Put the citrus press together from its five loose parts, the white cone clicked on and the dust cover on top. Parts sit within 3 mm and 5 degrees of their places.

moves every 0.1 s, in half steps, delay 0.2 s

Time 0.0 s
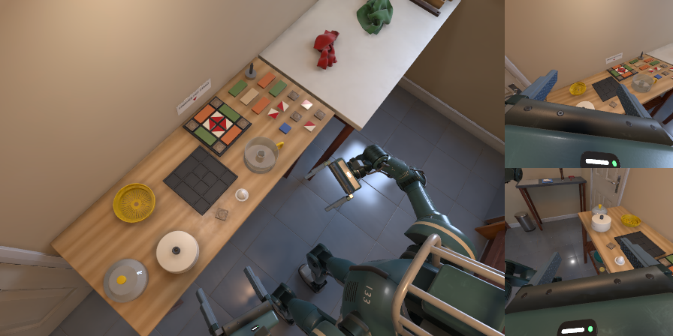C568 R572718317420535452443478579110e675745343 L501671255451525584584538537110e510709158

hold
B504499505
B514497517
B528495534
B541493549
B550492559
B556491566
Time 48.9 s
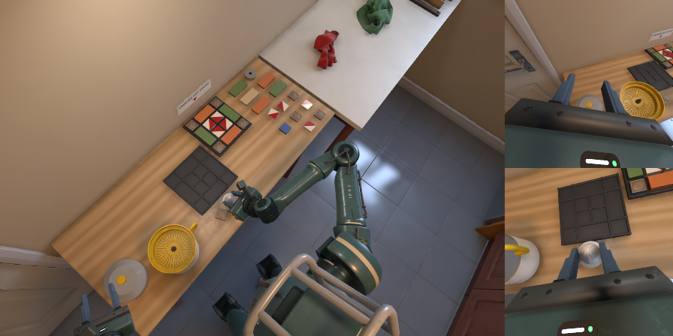C568 R502757322447577536556500583037e593706346 L423708248454550573588522541050e443724148

R442442439500464500500e453466495 L486614508487492477500
R443446441500464500500e451470491 L489612509485492478500
R442452439500464500500e450472490 L491612508484492477500
R443466441498466501500e453482490 L494602506487492477500
R442480439498464501500e449492488 L496592505489492481500
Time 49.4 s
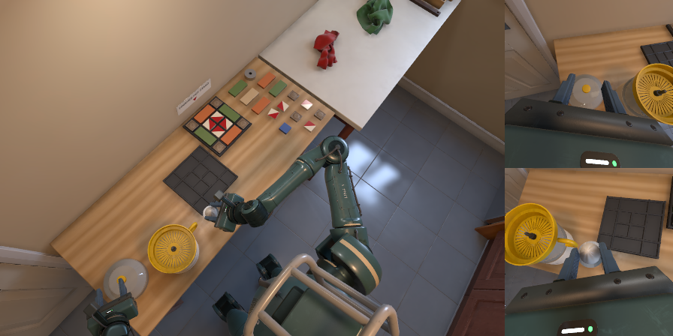C568 R486741305439577516525499597037e580695345 L420739250461569562588509546050e446728147

R447492445501466502500e455498489 L495568503492494486500
R457498453501472502500 L497542502495498491500
R469500467500480500500 L501518502497500495500
R481500479498488501500 L503506501
R490500490498494501500
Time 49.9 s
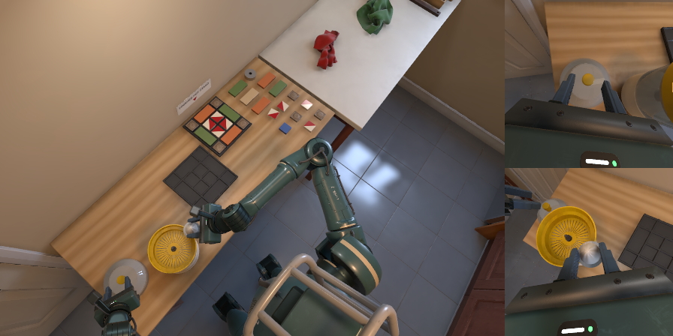C568 R472737291436577497495500600037e566693341 L419758251469578554587500550050e444727148

L500500500
hold
hold
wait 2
R491500492
R480500481
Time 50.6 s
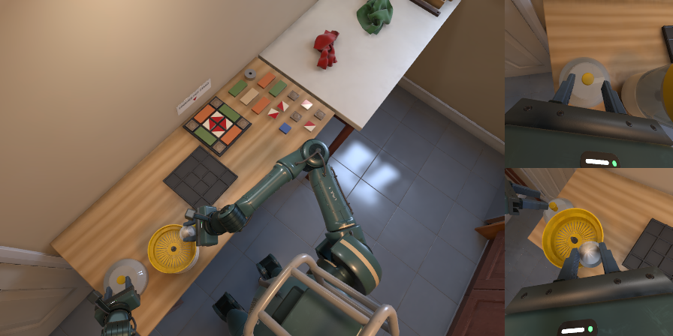C568 R470738289436577494491500600037e564693340 L419759251469579553587500550050e444727148

R469502470
R462504462
R461508465
R467512471
R480520481
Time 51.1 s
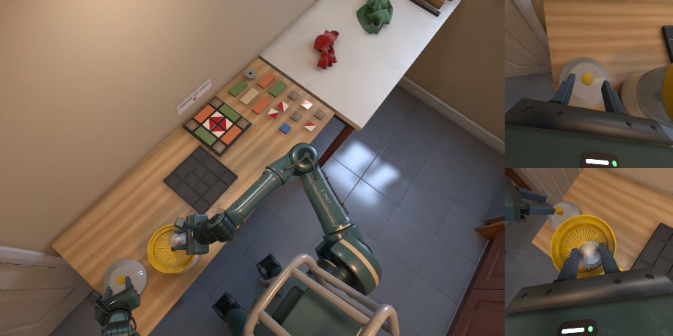C568 R463738282436577494491500600037e555694337 L419759251469579553587500550050e444727148

R490524490e486504492
R495526496e494506497
R499524498
R501522502
R501518502
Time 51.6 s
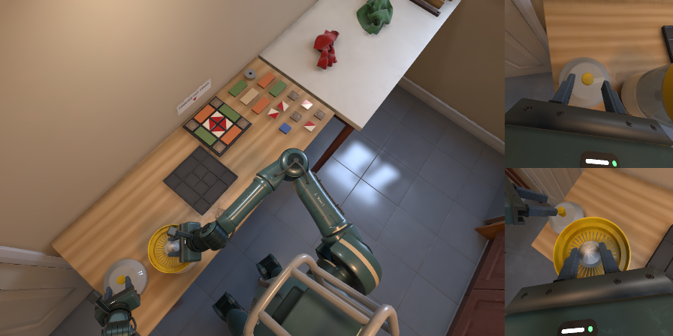C568 R459744278436577494491500600037e548696333 L419759251469579553587500550050e444727148

hold
R501508502
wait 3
R501514502501500497500
R498520501
R498526501501500495500
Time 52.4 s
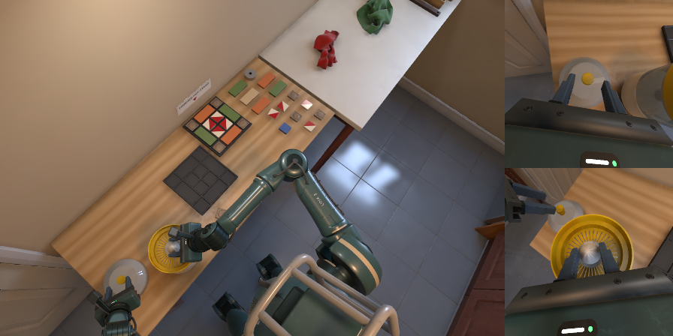C568 R459746278435576494491500600037e549698333 L419759251469579553587500550050e444727148

R498532501
R501538502500500493500
R501540502
hold
hold
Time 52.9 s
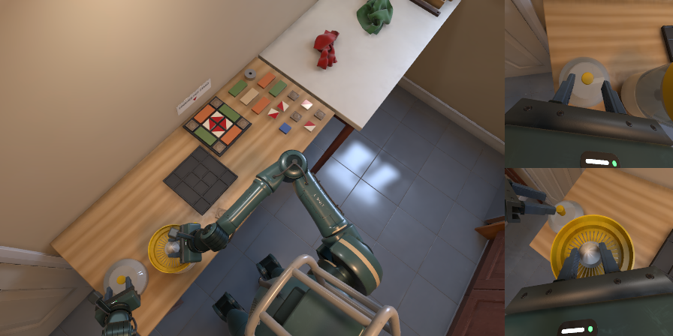C568 R458746278435575494490500600037e548698333 L419758251469579554587500550050e444727148

hold
hold
R504530502
R504522502500502493500
R501516502
R501510502500500496500
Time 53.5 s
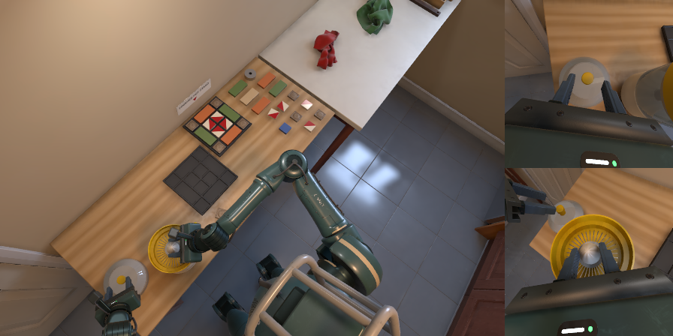C568 R459747278435576494490500600037e548698333 L419759251469579554587500550050e444727148

hold
hold
hold
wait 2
R501510502501502497525 L498516504
L496530509500498500500
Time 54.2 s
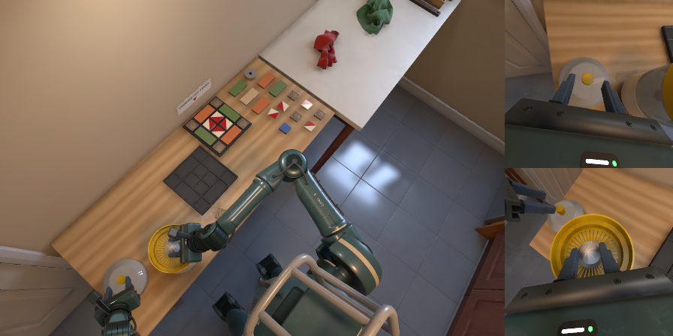C568 R459746278436576494490500600037e548698333 L419758251469579554587500550050e444727148

R501508502 L493542516
R500496500 L490546519
R504486500 L493538516
R509474499 L494524510
R517454502 L499512505
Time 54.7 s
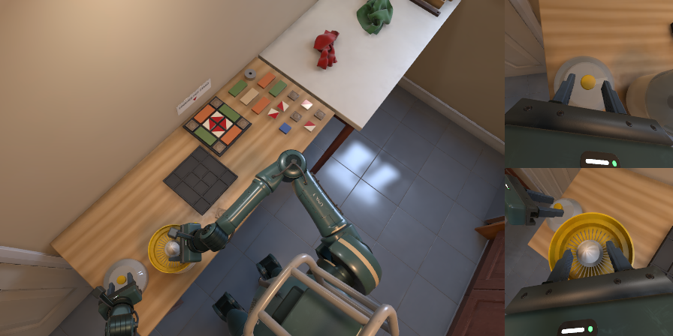C568 R459747278436577495491500600062e548698333 L418767254469579553586500551050e445733151

R528438505
R547438510e541458515 L500500500
R565444516500502500500
R581462520500506500500
R592476523500506500500
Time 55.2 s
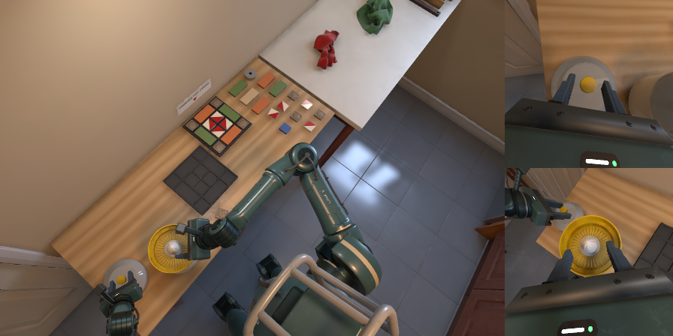C568 R468733280436577495492500600062e554691336 L417770256469579553586500550050e445736153

R597488527500506500500
R597492527500506500500e597494525
R585498523499504498500
R571500519499504498500
R547502514
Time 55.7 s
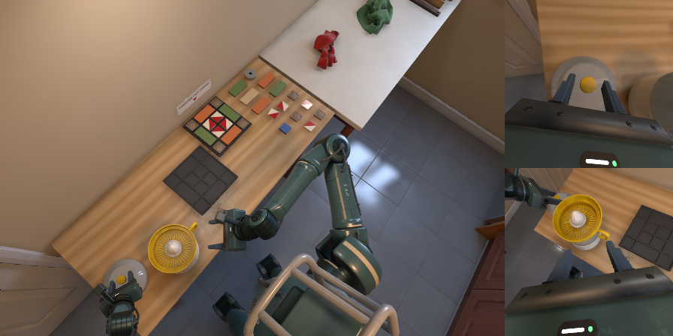C568 R493727286436576498497500600062e577687343 L417770256469579553586500550050e445736153

R527502507500502500500
R511502503
hold
hold
hold
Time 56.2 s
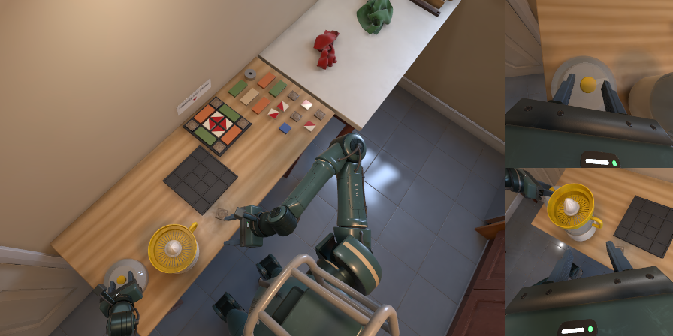C568 R502728289436577499499500600062e589688344 L417770256469579553586500551050e445736153

hold
L500500500500500500474
hold
hold
hold
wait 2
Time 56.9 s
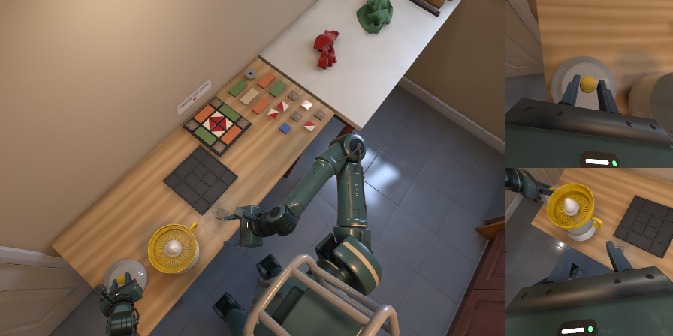C568 R502728289436577499499500600062e589688344 L417770256469579553586500551028e445736153

L500494500
L500480500
L500458500
L503436501500502500500
L508420502500504500500
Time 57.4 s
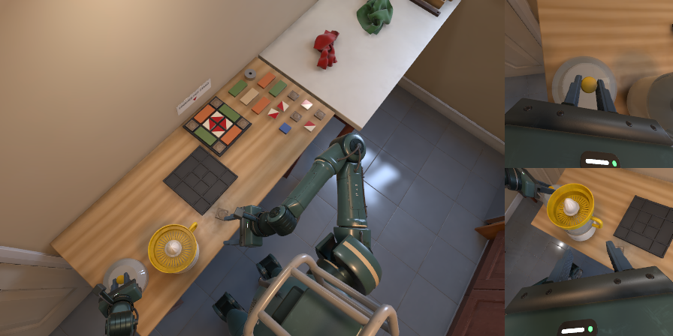C568 R502728289436577499499500600062e589688344 L417767256469579553586500551027e445735153

L512410505500506500500
L514406508500508500500
L518402511500508500500
L526402513500512500500
L533406518500516500500
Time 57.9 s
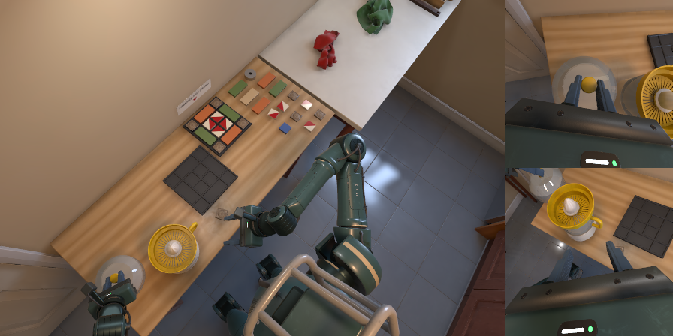C568 R502728289436577499499500600062e589688344 L420744257472579555589500546027e439729156

L544416525500522500500
L556434533500528500500
L565454536500534500500
L569472539500536500500
L569484539502536499500
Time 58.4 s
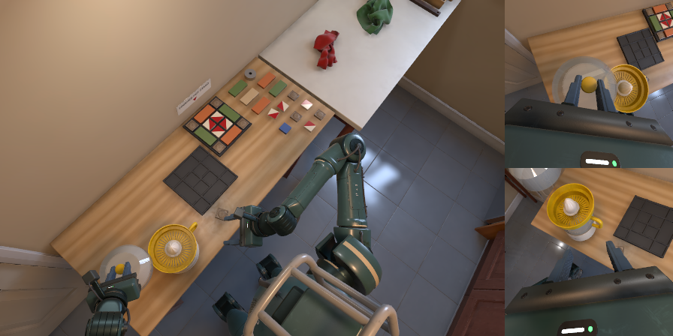C568 R502728289436577499499500600062e589688344 L432721264484579559596500527027e431726173

L570492538502536499500e495512560
L572498537500536500500e498514561
L569502536500534500500
L559512531500530500500
L545528522500524500500
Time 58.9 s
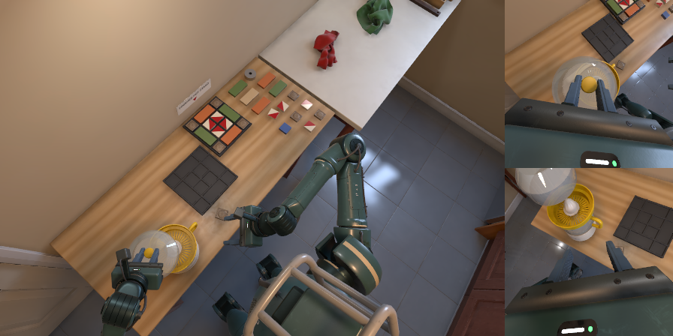C568 R502727289436577499499500600062e589688344 L452718274505579561600500492027e429728190

L530534515502516499500
L513526506
L503512501
hold
hold
